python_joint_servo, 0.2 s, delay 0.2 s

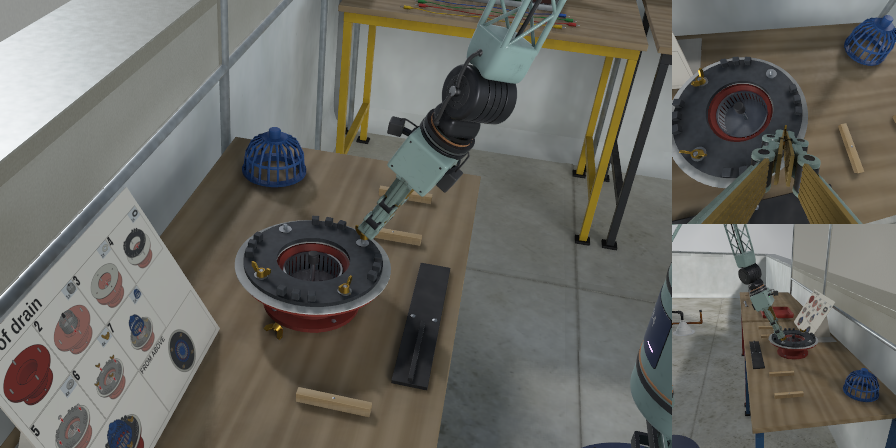R joints -15 28 135 -115 16 -35, 687 84 144, 44 -14 -88, -30 -95 0, 2. Torso joints 146. Base. Camera 517 1266 931, 16 -82 -55, -97 -23 5
arm.servo_j([-0.254, 0.481, 2.359, -2.006, 0.276, -0.612])
arm.gripper.move(0.002)
torso.move(0.146)
base.move(0.000, 0.000, 0.000)

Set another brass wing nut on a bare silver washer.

arm.servo_j([-0.253, 0.500, 2.362, -2.087, 0.296, -0.529])
arm.gripper.move(0.000)
